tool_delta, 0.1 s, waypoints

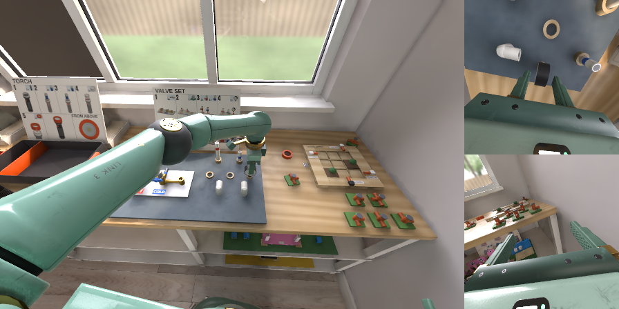R 553 564 -7, 37 7 93, 93 3 -37, 110. L 77 511 431, -1 100 -1, 4 1 100, 45. Camera 594, 0 71 70, 100 0 0

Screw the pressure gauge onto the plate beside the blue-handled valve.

R500500500 L501500518499500502500
